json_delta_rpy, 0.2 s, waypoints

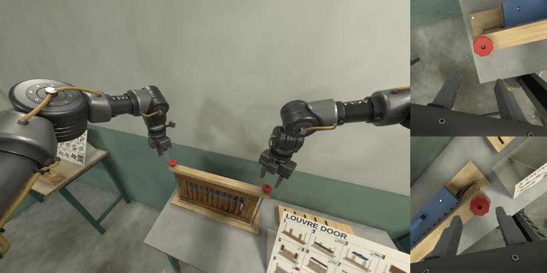R 466 -307 380, 0 -1 -100, -81 -58 0, 51. L 634 135 397, 0 0 -100, -78 -63 0, 51. Base. Camera 139 -10 836, 82 -9 -56, -11 -99 0

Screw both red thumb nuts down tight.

{"right": {"position": {"x": -0.3, "y": 0.3, "z": 0.2}}, "left": {"position": {"x": 18.3, "y": -22.6, "z": -0.8}, "rotation": {"roll": 0.0, "pitch": -0.2, "yaw": 28.0}}}
